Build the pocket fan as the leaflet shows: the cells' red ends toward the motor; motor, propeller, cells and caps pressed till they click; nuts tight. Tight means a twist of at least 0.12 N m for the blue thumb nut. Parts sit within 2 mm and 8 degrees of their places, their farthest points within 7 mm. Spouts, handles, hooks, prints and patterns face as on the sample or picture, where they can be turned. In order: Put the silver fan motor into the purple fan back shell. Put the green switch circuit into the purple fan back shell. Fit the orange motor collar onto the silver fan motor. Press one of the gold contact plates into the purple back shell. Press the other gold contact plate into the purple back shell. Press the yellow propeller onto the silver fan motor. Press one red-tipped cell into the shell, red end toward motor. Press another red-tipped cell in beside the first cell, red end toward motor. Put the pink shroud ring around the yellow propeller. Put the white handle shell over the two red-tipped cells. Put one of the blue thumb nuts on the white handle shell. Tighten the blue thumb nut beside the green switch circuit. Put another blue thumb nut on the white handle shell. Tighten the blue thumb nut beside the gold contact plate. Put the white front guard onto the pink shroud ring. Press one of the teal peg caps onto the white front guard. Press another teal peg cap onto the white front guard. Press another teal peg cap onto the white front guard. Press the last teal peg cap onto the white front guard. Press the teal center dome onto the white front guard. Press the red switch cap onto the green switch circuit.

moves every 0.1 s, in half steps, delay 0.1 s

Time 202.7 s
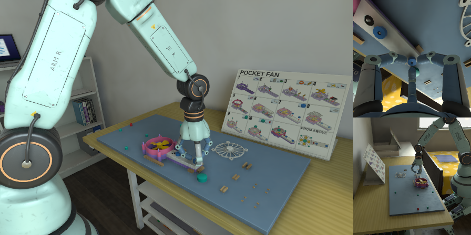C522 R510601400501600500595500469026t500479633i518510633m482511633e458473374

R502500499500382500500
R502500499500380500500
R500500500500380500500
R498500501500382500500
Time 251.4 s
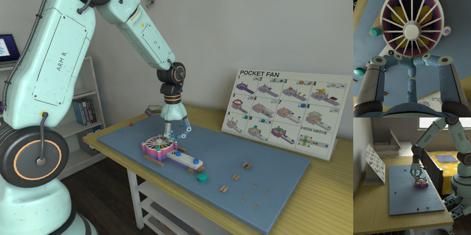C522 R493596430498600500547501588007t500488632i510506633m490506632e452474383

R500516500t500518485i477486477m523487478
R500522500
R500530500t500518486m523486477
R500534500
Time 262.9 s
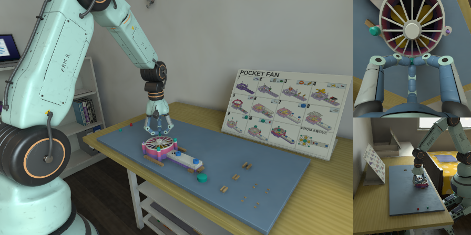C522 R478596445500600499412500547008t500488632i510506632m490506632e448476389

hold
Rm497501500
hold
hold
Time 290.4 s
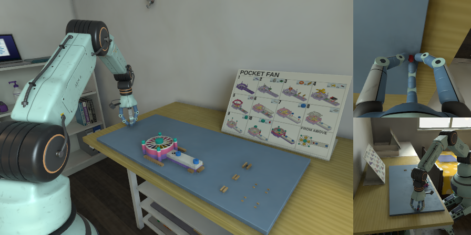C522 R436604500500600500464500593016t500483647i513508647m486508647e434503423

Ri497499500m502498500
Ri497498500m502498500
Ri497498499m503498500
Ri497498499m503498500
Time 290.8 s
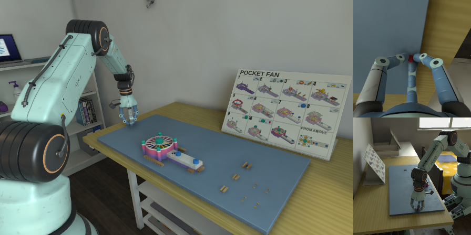C522 R436604500500600500464500593012t500483647i510506648m489506648e434503423

Ri496498499m504498499
Rm505498499
Ri496498499m505498498
Rt500501500i494498497m506498497
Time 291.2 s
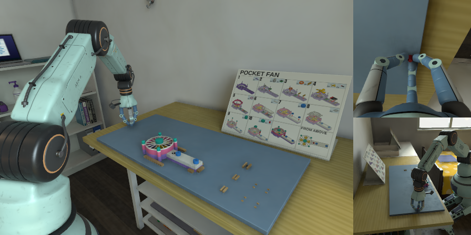C522 R436604500500600500464500593009t500482647i509505648m491505648e434503423

Rt500502500m506498497
Rt500503499m506498497
Rt500505498i495498497m506497497
R501498497
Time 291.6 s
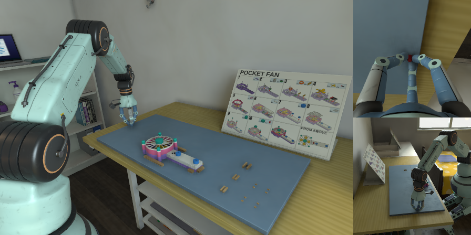C522 R436604500500600500464500593008t500482647i507505647m493505647e434502423

R506482490500502500500
R514464481500506500500
R534462454500514500500
R553468427500524500500
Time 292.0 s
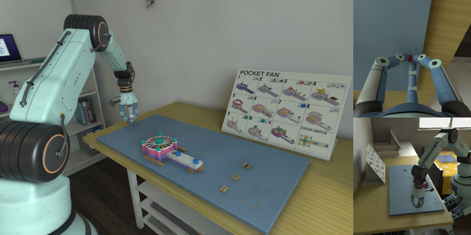C522 R439599497500600500467500594007t500482647i507505647m493505647e434499421

R563476412500534500500
R565480408500540500500
R564484406498544501500
R568484405498548501500
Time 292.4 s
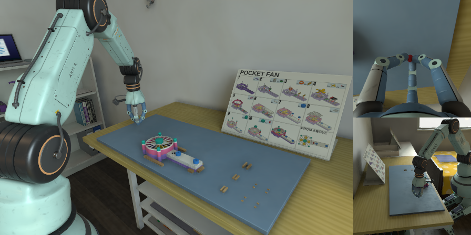C522 R452594477500600501493499600007t500482647i507505647m493505647e440486407

R566484405497550499500
R566484405497550499500
R567484407497550499500
R567484407500550500500
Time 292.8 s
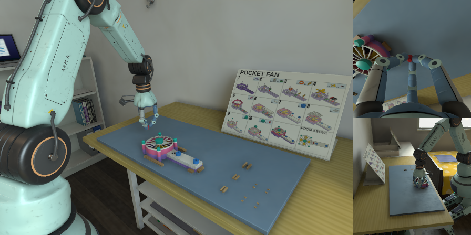C522 R466591456500600501530500595007t500482647i507505647m493505647e444477393

R568484405500550500500
R566484405497548499500
R567486407497544499500
R565492408497540499500
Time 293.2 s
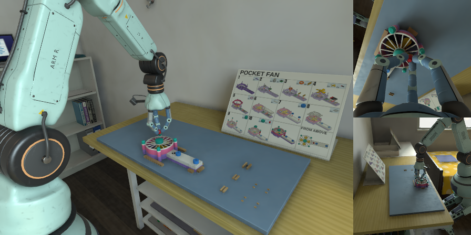C522 R480588435500600501563500578007t500482647i507505647m493505647e445471380

R560508418497532499500
R548524434499524498500
R529532461499516498500
R512530484497508499500
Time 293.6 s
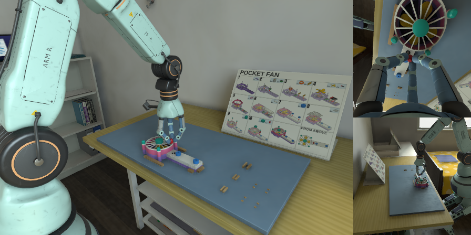C522 R492590419500600501579500562007t500482647i507505647m493505647e446469374

R503524496
R502516499500500500500
R500508500
hold
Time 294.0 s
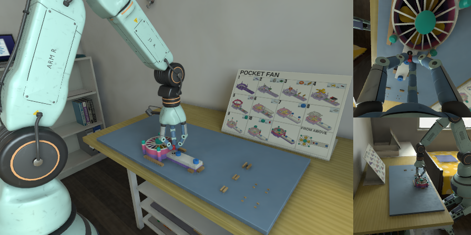C522 R493595418500600500580500560007t500482647i507505647m493505647e449470376

hold
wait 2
R500504500
R498508501
R498508501
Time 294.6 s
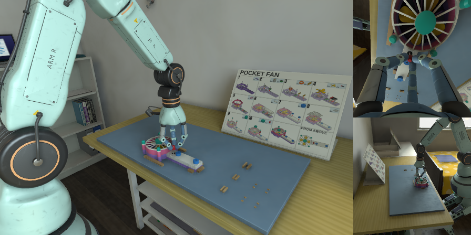C522 R493595418500600500580500560007t500482647i507505647m493505647e449471376

R498508501
R500506500
R500506500
R500506500
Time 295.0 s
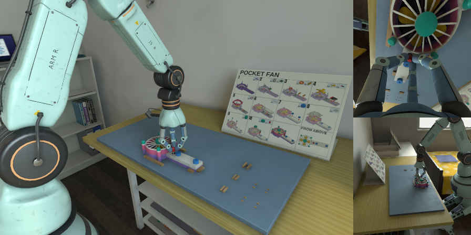C522 R492597418500600500580500560007t500482647i507505647m493505647e450471377

hold
R500502500
hold
hold
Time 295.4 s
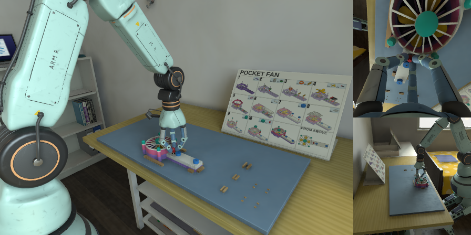C522 R492598418500600500580500560007t500482647i507505647m493505647e450471378

Rt500496500i499500500m498499500
Rt500497499i499500500m496499500
Rt500497499i499500500m496498500
Rt500496500m497499500
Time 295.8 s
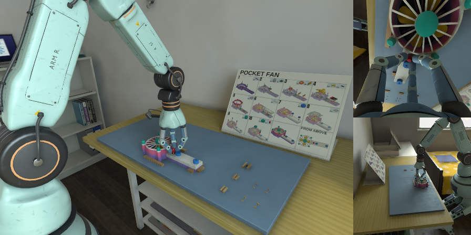C522 R492598418500600500580500560010t500480647i507505647m491505647e450471378

Ri501500500m498499500
Rt500498501m499500500
Rm501500500
Rt500501500
Rm503501500
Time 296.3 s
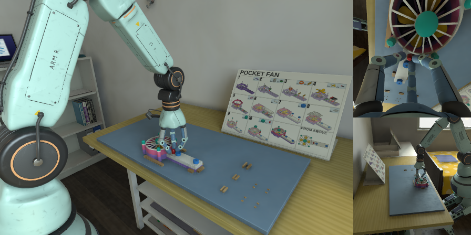C522 R492598418500600500580500560012t500477647i507505647m491505647e450471378

Rm501501500
hold
Ri501500500
hold
R500498500
R500494500
R500488500
R499486498
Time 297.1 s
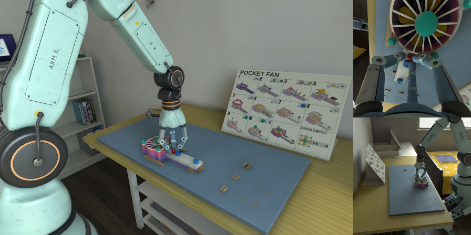C522 R492597418500600500580500560012t500477647i508505647m492505647e450471377

R498486497
R494488494
hold
hold
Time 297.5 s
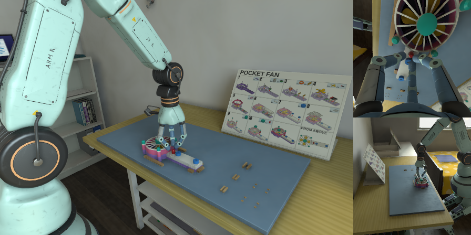C522 R491594417500600500580500560012t500477647i508505647m492505647e448470375

hold
Rt500506500i496497500m504497500
hold
Rt500506500i496497500m504497500
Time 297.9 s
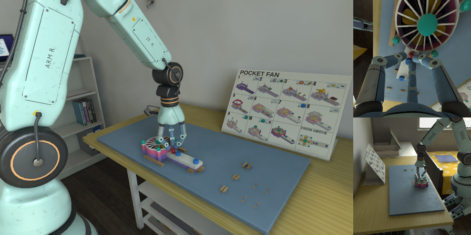C522 R491594417500600500580500560011t500478647i508505647m492505647e448470375

Rt500506500
Rt500506500
Rt500506500
Rt500506500
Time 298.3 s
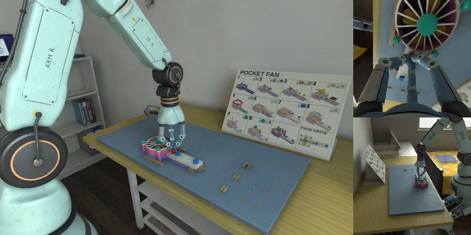C522 R491594417500600500580500560002t500487647i507503648m493503648e448470375

Rt500506500
R499502498t500506500
R499504498t500504498i494497497m506497497
R500508500t500504497i493496496m507496496
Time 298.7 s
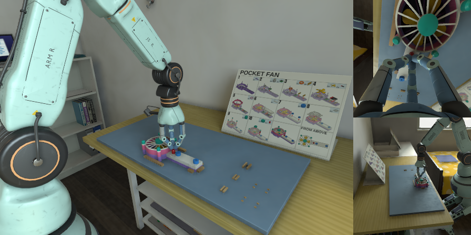C522 R491595417500600500580500560000t500492648i507504648m493504648e448470375

R500508500
R500506500t500505498i493496496m507496496
R502504499t500505498
R503502498
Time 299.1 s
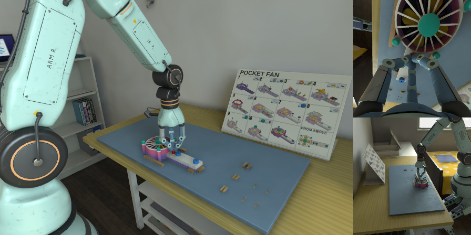C522 R491596417500600500580500560000t500492647i506503648m494503648e449470376

R503502501
R502502503
R498502505
Rt500508496i490495494m510494494
